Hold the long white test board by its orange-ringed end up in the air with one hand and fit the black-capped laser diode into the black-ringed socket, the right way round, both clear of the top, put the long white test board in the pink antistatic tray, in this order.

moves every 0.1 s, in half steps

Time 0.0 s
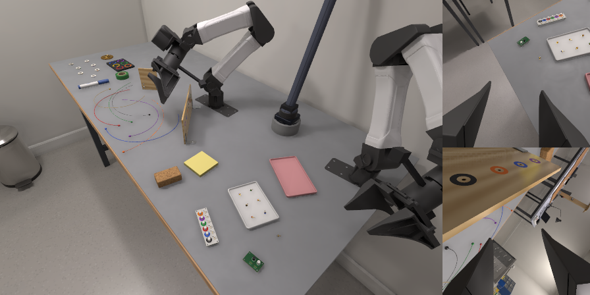C541 R452605434459546421548438438075 L568607316428564473494533594075

hold
R505498489502496499500
R513498472506490500500
R521494446513480500500
R531492420519470500500
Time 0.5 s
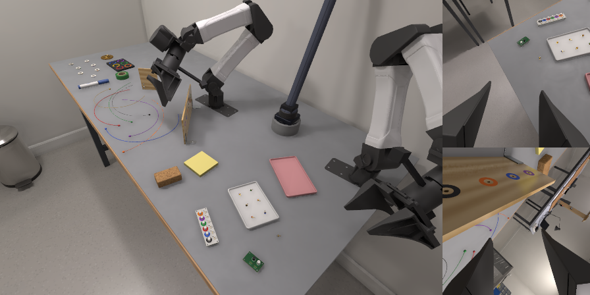C541 R455604426467551421553441439075 L568607316428564473494533594075

R542490398523460501500
R548490391527456502500
R551492388527454506500
R548492389526454510500
R550498392526452512500
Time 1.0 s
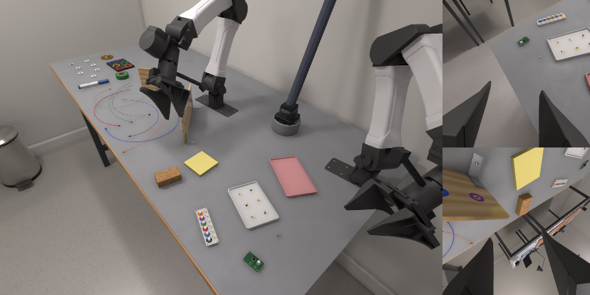C541 R466602399492567426577456453075 L568607316428564473494533594075

R548506389526452516495
R550518392524454518500
R552526391523452520496
R550534392525452522500
R543536394523450522496
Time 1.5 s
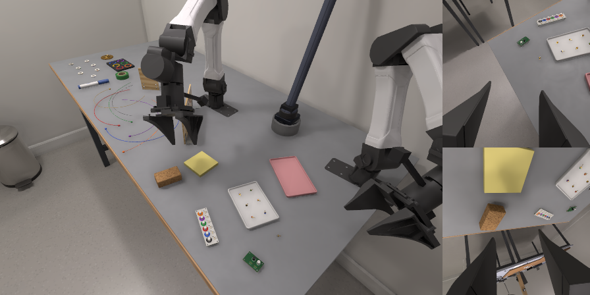C541 R477606371506579440596478481062 L568607316428564473494533594075

R542538396523450522500
R546540397523448522495
R547542401522448523500
R542542402521448521496
R535548419518456518500
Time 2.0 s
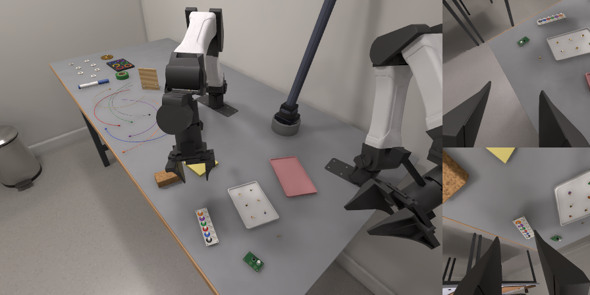C541 R487614345513589457597497522053 L568607316428564473494533594075

R526554441515468513500
R518554470512480508500
R510544486
R505528497
R500514500
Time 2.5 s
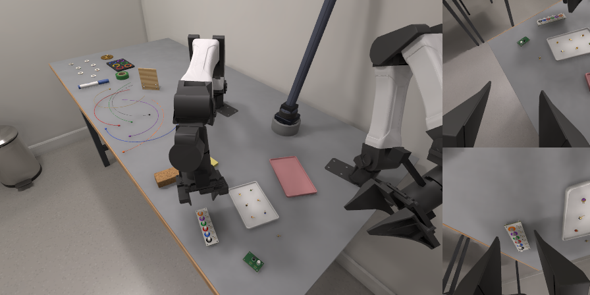C541 R490623338513592463594500533053 L568607316428564473494533594075

R500508500
hold
R499506502502500501496
R499510498499496502500
R500514492498494501495
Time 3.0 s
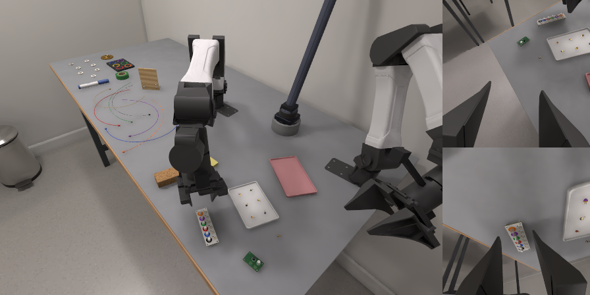C541 R490624338514592462594500535044 L568607316428564473494533594075

R502524488496490501500
R502530486496488501500
R505534489496490501500
R504534493498494501497
R502530501500496500500
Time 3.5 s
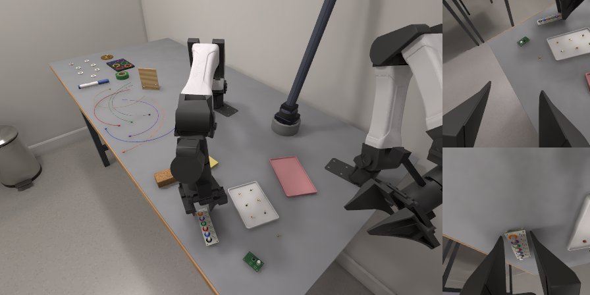C541 R490631335515590460591502541041 L568607316428564473494533594075

R504520501
R506516502
R504516501502498499460
R506516502502498499500
hold
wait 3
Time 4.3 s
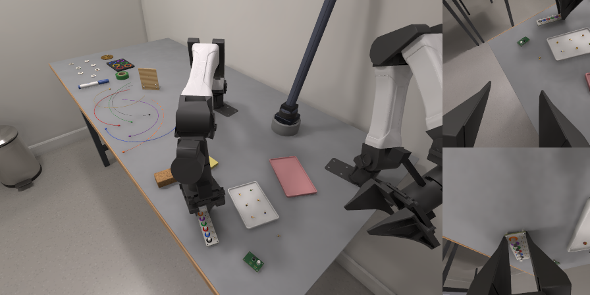C541 R490631335516590460591503541029 L568607316428564473494533594075

R502504501 L490502505497508495497
R502490501 L478502510495520488490
R509470505501500498500 L463504518492538479500
R512454514498502493500 L451508525488552469493
R520450544496506486500 L441510528485562466500
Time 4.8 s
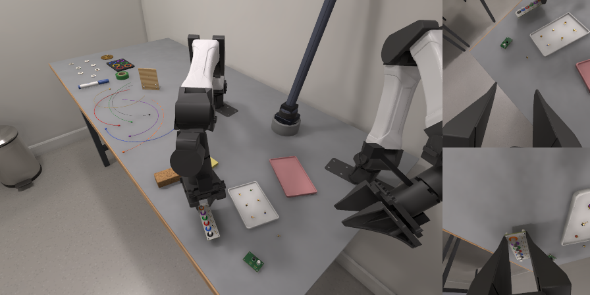C541 R491625338518590460592500540029 L560608320434575489527537589058

R535452571494506477500 L441510530483566466492
R544458597494508471500 L438512531483570466500
R547464606493510469500 L436514533481572465493
R550468618495510467500 L435514535479574466500
R551470620498508466500 L436512537478576468492
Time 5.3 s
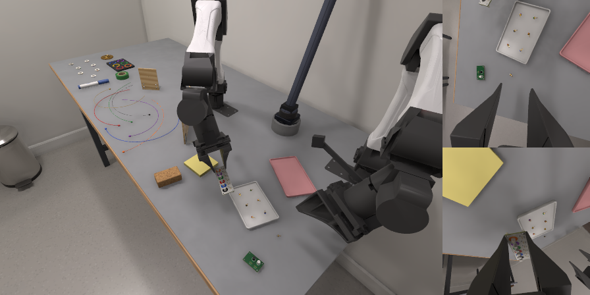C541 R502615363536581454592478533029 L544611327459591509581533548035

R555472621500506466500 L435510535478578470500
R557474620500506466500 L435510535477580472493
R554474617500506466500 L433512536477582472500
R546476608501506469500 L434516536477582472493
R534480586501502477500 L435518535477578474500
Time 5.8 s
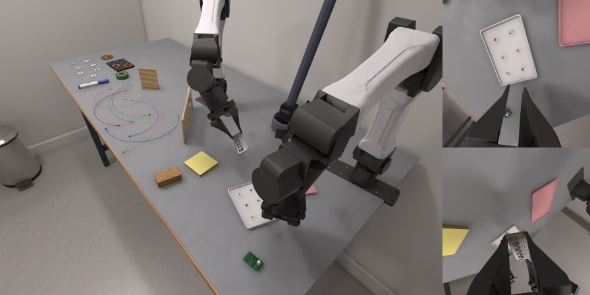C541 R515609391554569452584454529029 L527614335488599508597514479021

R520488558501502484500 L442522532480572477500
R510494530 L456532526484556483500
R504498514 L475544520491536489500
L490542512495518494500
R501498502 L497532503499506498497
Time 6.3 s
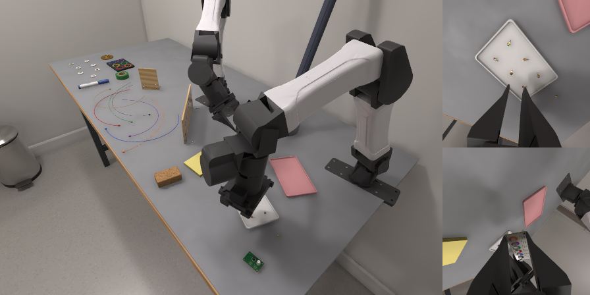C541 R517608396557566452582450529029 L520622340499600500584501446020

L500520500498500499497
hold
hold
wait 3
L497510503
L494516506499500498497
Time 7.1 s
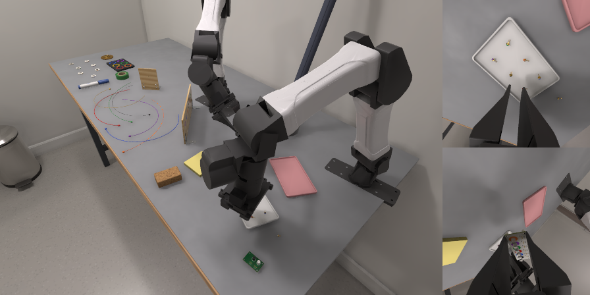C541 R517608396557566452582450529029 L519624340499600499584500446018

L491526510497500497500
L490532514495500496500
L492532512
L496528507499498498500
L497522503
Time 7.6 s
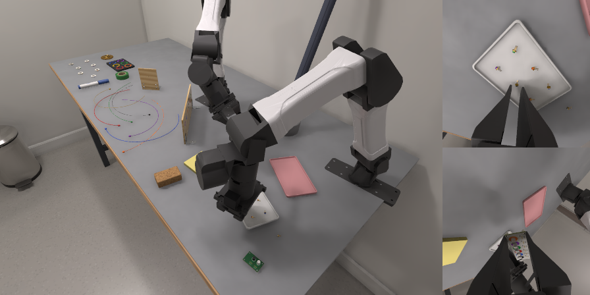C541 R517608396557566452582450529029 L517630342501600497585497447015

L499516502
L502512501
L502508501
hold
hold
L500502500499500498495
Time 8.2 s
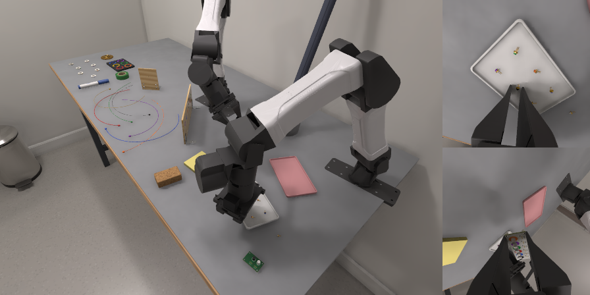C541 R517608396557566452582450529029 L517631343501600497585497447015

L499500502
L499498502500500500497
hold
L499500502500502500497
hold
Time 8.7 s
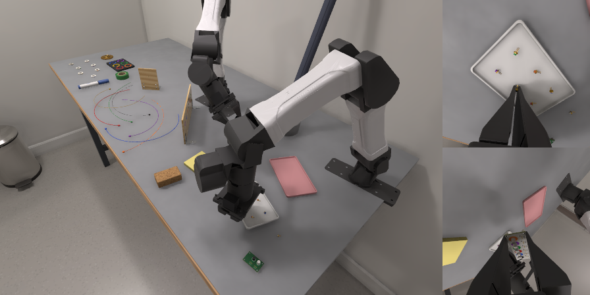C541 R517608396557566452582450529029 L517631343502600497585497447004

hold
L498500499500500500505
hold
hold
L499500502
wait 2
L500502500
L498504499500500500510
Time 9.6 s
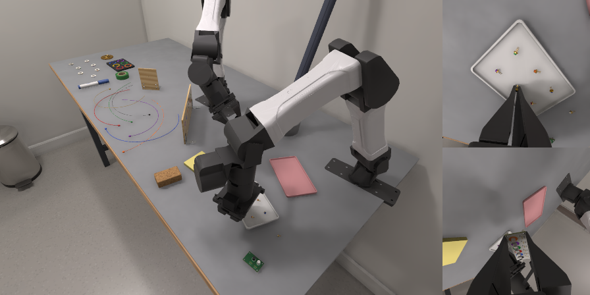C541 R517608396557566452582450529029 L517631342502600497585497447005

hold
hold
L498504499
L497502497
L497502495
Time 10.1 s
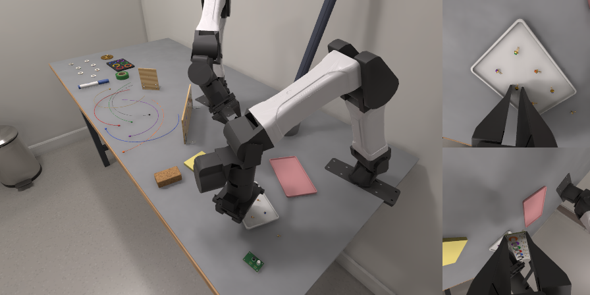C541 R517608396557566452582450529029 L517632342502600497585497447015

L495500494
hold
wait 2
L502500499
L504500499
hold
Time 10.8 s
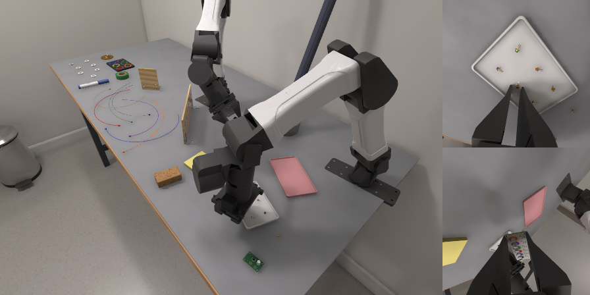C541 R517608396557566452582450529029 L516631342502600497585497447015

hold
hold
L502498499500500500496
hold
L501498498499500502496
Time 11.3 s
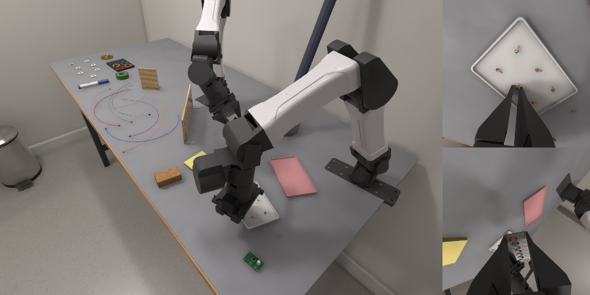C541 R517608396557566452582450529029 L517632342502600497585497447007

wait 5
L501498498500500500497
hold
L501498498
hold
hold
L501498498500500500505
hold
hold
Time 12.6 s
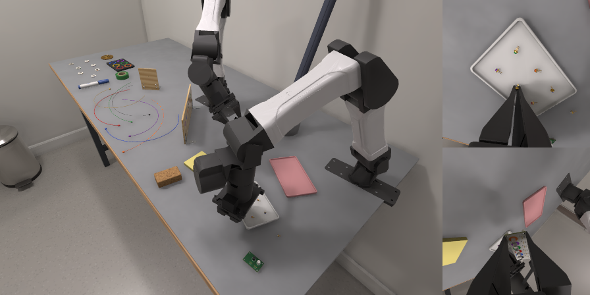C541 R517608396557566452582450529029 L517632342502600497585497447005

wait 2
R514498490490488505500 L499488498
R528500475477472514500 L498474499
R546502451461454526500 L499456502501504502500
R560504435450442533500 L505442506504508507500
R557504438453446530500 L514436517510522516500
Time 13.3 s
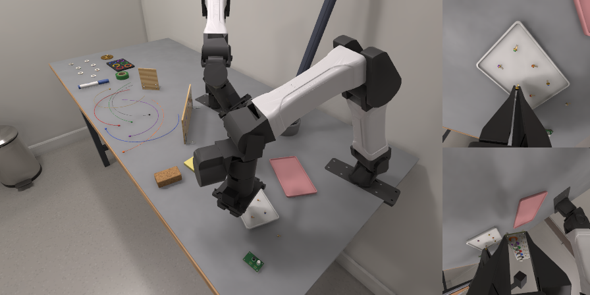C541 R525609388561565454575472560029 L517625343501600498583498445005

R541504454464460521500 L522436525517536526500
R522502477482478511500 L531438535521550534500
R509500490493492504500 L536442538521556540500
L538444539519560546500
L539446537514562550500
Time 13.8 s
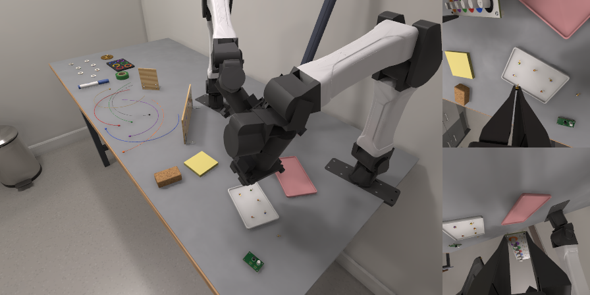C541 R530609383563563455565490576029 L524610351474595519550530419005

L537448536508560555500
L536448538505560558500
L534446538500558561500
L534446540495556563500
L535446542492554569500
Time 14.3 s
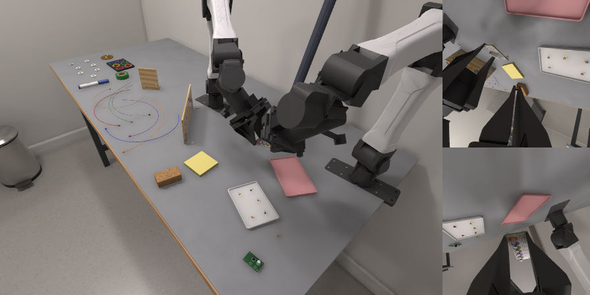C541 R530609383563563455565490576029 L533596360447573542484540410005

L533452543488552567500
L527460542486546565500
L520470537487538557500
L509494532490526539500
L496514528494514521500
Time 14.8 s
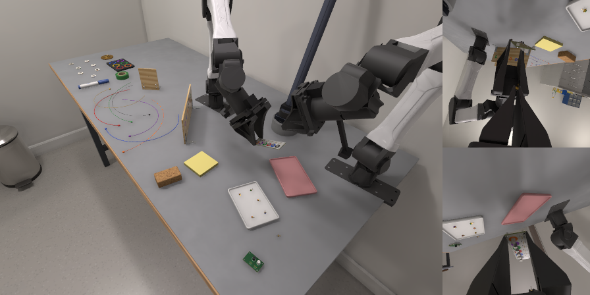C541 R530609383563563455565490576029 L538588370434548558439511421005

L492524520497506510500
L493520515
L496512507
hold
hold
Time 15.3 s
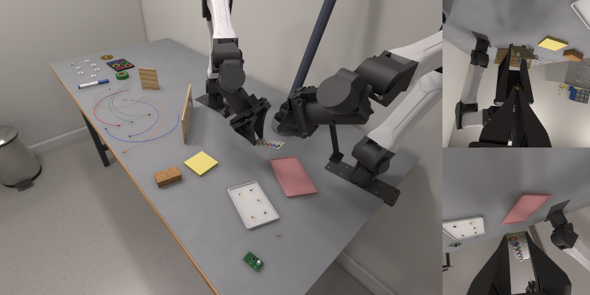C541 R530609383563563455565490576029 L537592373434546559437508423005

hold
L496512499505502497500
L490524499510504495500
L487532500513506491500
L490530499511506491500
L494524498508504494500
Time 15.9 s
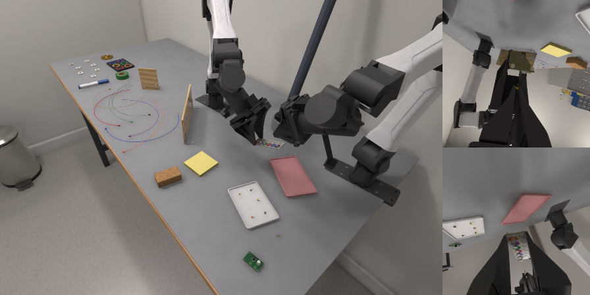C541 R530609383563563455565490576029 L535597372438545564435516426005

L501518496
L503510497
L502508499
L502506501
hold
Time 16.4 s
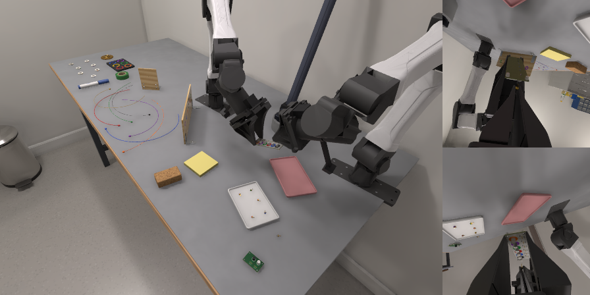C541 R530609383563563455565490576029 L535599372439545565435518426005

hold
hold
L502504499
L505508497501500498500
R501498496 L507510498501500496500
R502496494498500499500 L509510499501500496500
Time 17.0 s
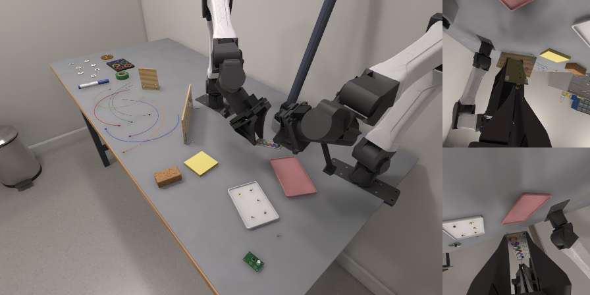C541 R530609382563563455565490576029 L536600372439545565435518427005

hold
L506508500501498496500
hold
R501498496498500499500
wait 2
L504506499
L503506497
L501506496
R499498496 L501504496
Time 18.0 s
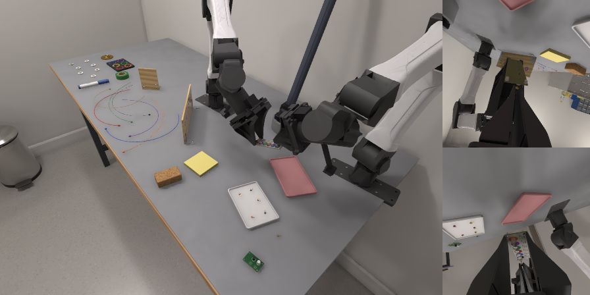C541 R530609382563563455565490576029 L536600371439545566435519427005

L501504496499498498500
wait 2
L503506497
R501496496 L503508497
R502494494496498499500 L505512497499498496500
R500490494494500498500 L507514498500498494500
R502490494 L507514498
hold
